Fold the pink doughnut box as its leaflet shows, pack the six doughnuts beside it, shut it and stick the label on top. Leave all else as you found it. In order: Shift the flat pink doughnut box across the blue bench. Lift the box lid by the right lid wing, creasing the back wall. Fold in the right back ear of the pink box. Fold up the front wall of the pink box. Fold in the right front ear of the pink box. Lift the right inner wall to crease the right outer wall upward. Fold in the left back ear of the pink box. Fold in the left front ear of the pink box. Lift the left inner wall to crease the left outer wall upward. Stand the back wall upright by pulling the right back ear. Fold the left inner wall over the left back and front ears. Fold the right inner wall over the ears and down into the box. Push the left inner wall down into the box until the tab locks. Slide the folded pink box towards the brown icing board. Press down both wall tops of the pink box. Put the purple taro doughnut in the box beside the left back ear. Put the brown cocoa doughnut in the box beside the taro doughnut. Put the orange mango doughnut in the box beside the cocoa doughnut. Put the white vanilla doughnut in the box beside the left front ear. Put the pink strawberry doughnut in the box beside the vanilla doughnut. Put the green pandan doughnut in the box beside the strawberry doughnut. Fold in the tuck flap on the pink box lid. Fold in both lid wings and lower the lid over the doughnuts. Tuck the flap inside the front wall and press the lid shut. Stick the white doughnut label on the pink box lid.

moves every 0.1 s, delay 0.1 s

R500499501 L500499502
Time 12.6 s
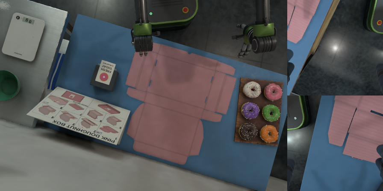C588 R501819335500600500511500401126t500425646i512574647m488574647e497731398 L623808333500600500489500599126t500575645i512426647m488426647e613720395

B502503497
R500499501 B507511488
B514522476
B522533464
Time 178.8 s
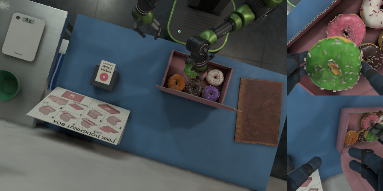C588 R510786332528583452593463490043t500470645i512529647m488529646e554783414 L564816299496600497550499413074t500545646i512455647m488455647e628773363

L484535511
L496542505
L500542501
L501535500
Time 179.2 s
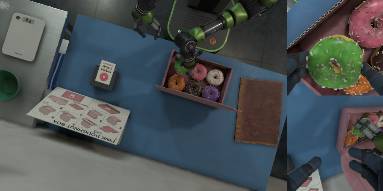C588 R510786333528583452593463491043t500470645i512529647m488529646e554783414 L555825303496600497551499414074t500545646i512455647m488455647e623771363

L501526500
L501515501t500501500i500499500m500499500
Lt500507500i500494500m500494500
Lt500510500i500491500m500491500
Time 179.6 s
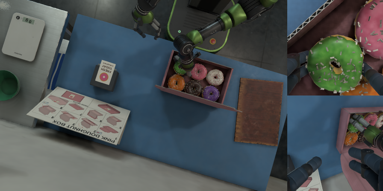C588 R510786332528583452593463491043t500470645i512529647m488529646e554783414 L555837303496600497551500414075t500546646i512454647m488454647e623771363

Lt500509499i500492499m500492499
Lt500507499
L501496500t500502500m500498500
L501481500i500499500
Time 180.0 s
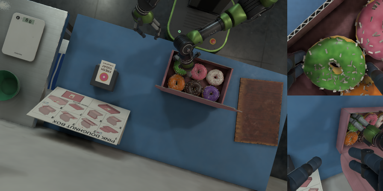C588 R510786333528583452593463491043t500470645i512529647m488529646e554783414 L555838303495600497550500414094t500557645i512445647m488445646e623771363

R502499500499501499500t500497500i500503500m500503500 L501464500
R509497493497505495500 L503452499
R517495485495511491500t500496500i500504500m500504500 L507452498500498500500t500497500i500503500m500503500
R524493478493514488500t500496500i500504500m500504500 L516462494500495501500t500498500m500502500
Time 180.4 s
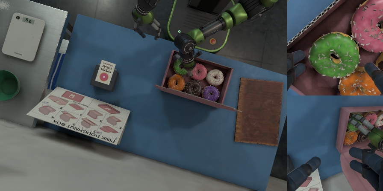C588 R510786332528583451592463490045t500468645i512531647m488531646e554783414 L555831303495600497550500414096t500557646i512444646m488444647e624772363

R526493475493516487500t500496500i500504500m500504500 L525474490501492503500t500498500i500503500m500503500
R526493475492516486500t500495500i500505500m500505500 L534486486501490504500t500498500
R527493475492516486500 L540494483501488505500t500498500i500502500m500502500
R527493476492516486500t500495500i500505500m500505500 L543498482500486504500t500495500i500505500m500505500
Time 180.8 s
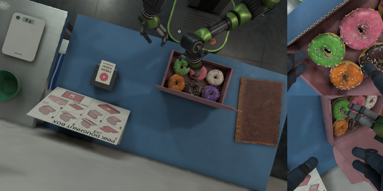C588 R519783324530573439582448478056t500463645i512536647m488536646e554783413 L561818300493600497557502418090t500554646i512447646m488447647e628773363

R527493476493516486500i500504500 L544499481500486505500i500505500m500505500
R526493476493517486500t500495500i500505500m500505500 L544499481500486505500t500495500i500506500m500505500
R526493476492517486500 L544499481500486505500t500495500i500505500m500505500
R526493476492516486500t500495500i500506500m500506500 L543500481500485504500t500495500i500505500m500505500
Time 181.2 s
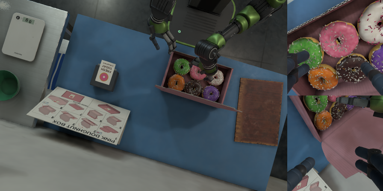C588 R527781316529564429569435469064t500459645i512540647m488540646e555783414 L574817295488599496568505427082t500550646i512451646m488451647e636776364

R526493476492516486500i500504500m500504500 L543500482500485504500t500495500i500505500m500505500
R526493475492516486500t500494500i500506500m500506500 L543499481500486505500t500495500i500505500m500505500
R526493475492516486500t500496500i500503500m500503500 L544499482500486505500t500498500i500502500m500502500
R526493475492516487500t500494500i500506500m500506500 L544499481500486505500t500498500i500502500m500502500
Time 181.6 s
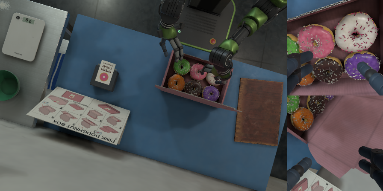C588 R536779306523552418548420463076t500453645i512546647m488546647e555783414 L590818288483598493580510441069t500544646i512458646m488457647e643778364

R526492475492516487500t500497500i500504500m500504500 L544500482500486504500t500495500i500505500m500505500
R526493475492517486500t500495500i500506500m500506500 L544500481500486504500
R527493476492516486500 L543500481500486505500t500495500i500505500m500505500
R527493476492516486500t500494500i500505500m500505500 L542500482500486505500t500495500i500505500m500505500
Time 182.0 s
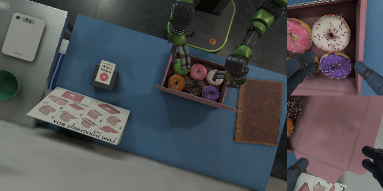C588 R545776297513541410528411463087t500447645i512552647m488552647e556783413 L605818281478597491588515455060t500539646i512462646m488462647e648779365

R526493476492516486500t500496500 L540502483500486504500t500495500i500505500m500505500
R524494475493515487500t500495500i500505500m500505500 L530509488500489503500t500495500i500505500m500505500
R521494472493514488500 L519515492500493502500t500499500i500501500m500501500
R513495465494512490500t500497500i500504500m500504500 L509514497t500497500i500502500m500502500
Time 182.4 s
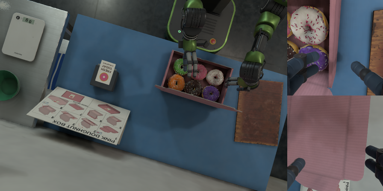C588 R553774289502532405506405468098t500442645i512557647m488557647e556782411 L618818275475596487593520469049t500534646i512467646m488467647e652780364

R506495459495509492500t500498500 Li500502500m500503500
R501496468 Lm500502500
R500498483499502498500 Lm500502500
hold
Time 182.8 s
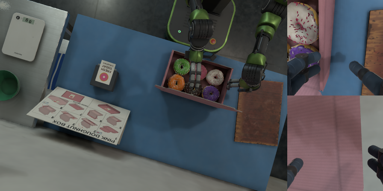C588 R557772277493527404494404473104t500439645i512560647m488560647e557781401 L621822274474596486594521472045t500531646i512469646m488469647e653780365

hold
hold
hold
hold
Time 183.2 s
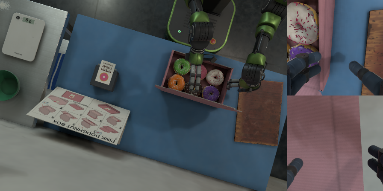C588 R557772275493527404492404474105t500439645i512560647m488560647e557781400 L621822274474596486594521471044t500531646i512470646m488470647e653780365

hold
L500500500
hold
hold
R500499501
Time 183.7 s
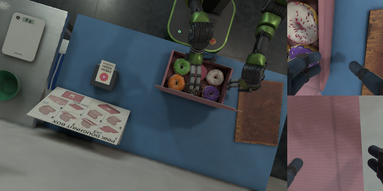C588 R557772275493527404492404474105t500439645i512560647m488560647e557781400 L621822274474596486594521471044t500531646i512470646m488470647e653780365

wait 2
R495499486 L499506501
R491500474t500501500i500499500m500499500 L499513501
R489503469501500499500t500504501m500498500 L499516501
R491507476502500499500t500504500i500498500m500497500 L500513501
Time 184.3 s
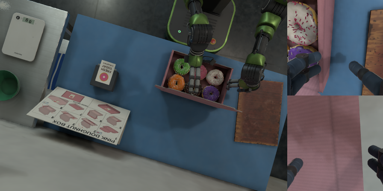C588 R555772271493527404492404474104t500439645i512560647m488560647e557780396 L620824274475596486594521471044t500531646i512470646m488470647e653780365

R494510485t500504500i500498500 L501510501
R497511491t500512501i500491501m500491501
R500509498494500502500t500502500i500499500m500498500 Li500503502
R502507504487500504500t500508500i500494500m500493500
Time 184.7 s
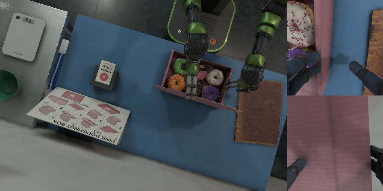C588 R553775264493528404492404472094t500445646i512557647m488556647e556779391 L620826274473595487593522471045t500531646i512468645m488470647e653780365

R503506509481500506500t500509500i500492500m500492500 Li500504502
R503506510478500507500t500513500i500488501m500488501
R503506509478500507500t500520499i500482501m500483501 Li500505503
R502507507479500507500t500523498i500480500m500481500
